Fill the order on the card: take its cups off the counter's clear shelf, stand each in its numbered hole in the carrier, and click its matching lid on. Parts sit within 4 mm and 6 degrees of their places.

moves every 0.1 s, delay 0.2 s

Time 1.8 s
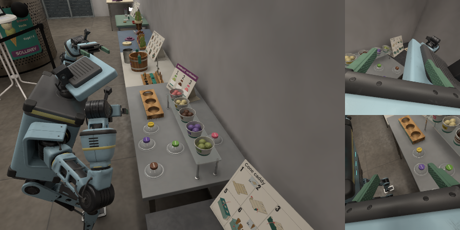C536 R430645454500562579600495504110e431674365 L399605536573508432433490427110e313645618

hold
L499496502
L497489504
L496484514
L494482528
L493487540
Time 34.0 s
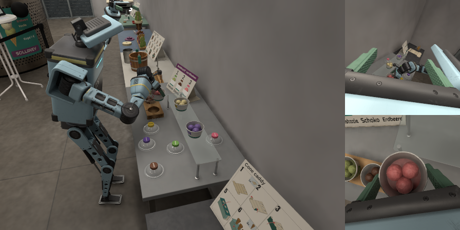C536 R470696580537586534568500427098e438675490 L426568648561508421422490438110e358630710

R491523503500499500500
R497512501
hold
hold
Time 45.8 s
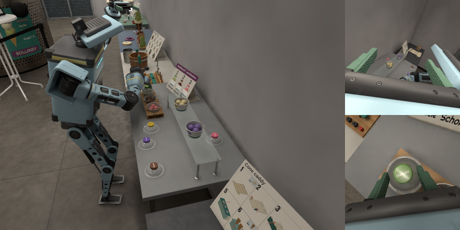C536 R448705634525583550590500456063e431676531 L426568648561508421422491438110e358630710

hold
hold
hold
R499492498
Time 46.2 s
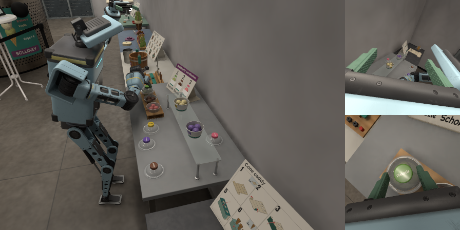C536 R448705633525583550590500456063e432676531 L426568648561508421422491438110e358630710

R498483493
R501481478500504500500
R504485462500508501500
R506492452500511501500
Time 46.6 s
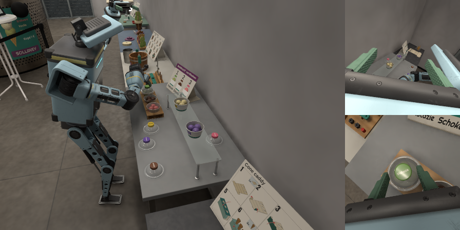C536 R447699629526583550589500454063e434675528 L426568648561508421422491438110e358630710

R508499447500513501500
R509503445500514501500
R509504445500515501500
R509505445499516501500e494513460
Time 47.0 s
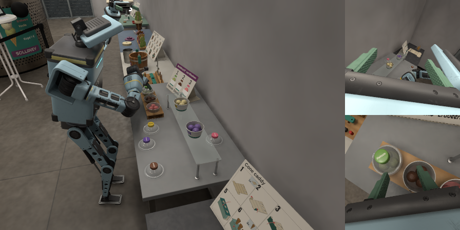C536 R451697604535583544577501436063e436678510 L426568648561508421422491438110e358630710

R509505444499517501500
R510505444499518501500
R510504444499518501500e498494456
R509504444500518501500e497491456
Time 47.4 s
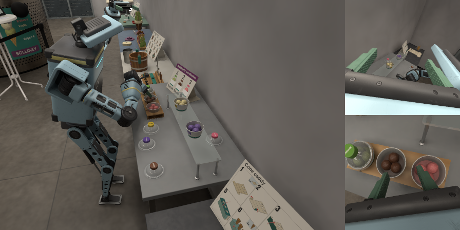C536 R455699580543584533559502419063e433683493 L426568648561508421422491438110e358630710

R509504444500518501500e492494458
R508505445499518501500e492489459
R508503446499519501500e491487461
R508503447500519501500e487492463
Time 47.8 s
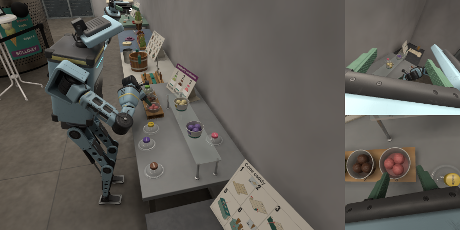C536 R459701559549584522538502408063e431679474 L426568648561508421422491438110e358630710

R508504447500519501500e483496465
R508504447499518501500e481495467
R508502447499518500500e480492468
R507504447499519501500
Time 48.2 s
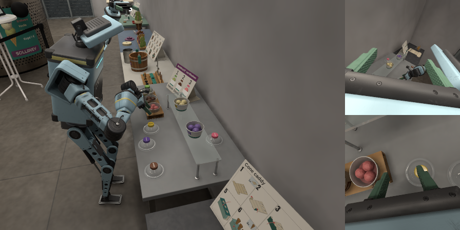C536 R463702536552585508511502401063e424676458 L426568648561508421422491438110e358630710

R506504447500519501500
R506504446500518501500
R507503445499518501500
R507503444499518501500
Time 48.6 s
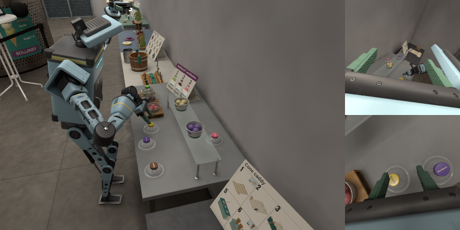C536 R466703513551585493483502402063e414672445 L426568648561508421422491438110e358630710

R506504445499518501500
R506504445500518500500e479481477
R506504445500517500500
R507503444499517501500
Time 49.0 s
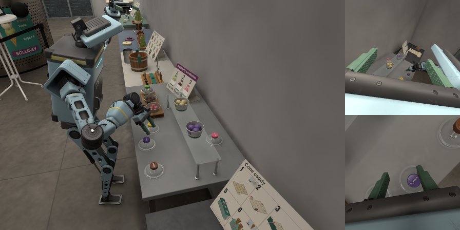C536 R469705489547586479457502410063e405665434 L426568648561508421422491438110e358630710

R507503444499516501500
R506504445500515501500
R506503445500514500500
R506503446500513500500
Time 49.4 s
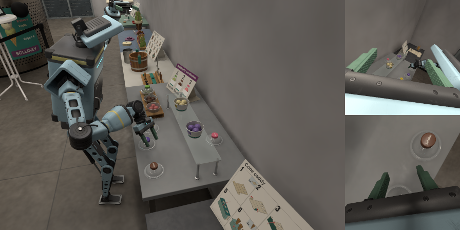C536 R472706462538587468434501425063e397657427 L426568648561508421422491438110e358630710

R506504449499512501500
R504504461499509501500
R503504475500506500500
R501502487
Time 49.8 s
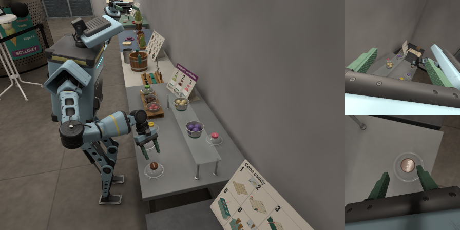C536 R475708444532587462424500435063e392653424 L426568648561508421422491438110e358630710

hold
hold
hold
hold
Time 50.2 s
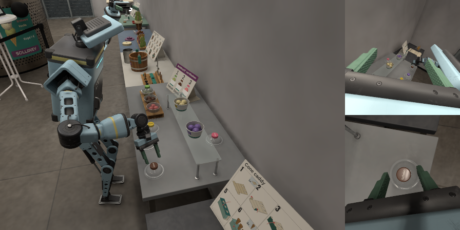C536 R475708440532587461422500437063e391652424 L426568648561508421422491438110e358630710

hold
R501508501
R501515502
R501519501
R500519500
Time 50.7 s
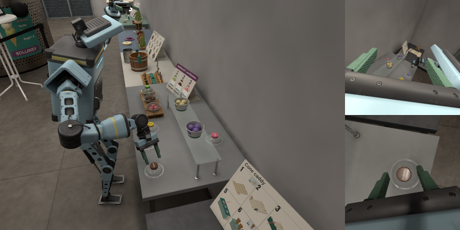C536 R475712441532587462422500437063e392654424 L426568648561508421422491438110e358630710

R499518500
R500514500
R500508500
hold
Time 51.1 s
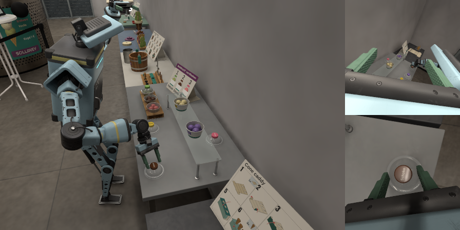C536 R475719441532587461422500437063e392657425 L426568648561508421422491438110e358630710

hold
R500500500500500500468
hold
hold
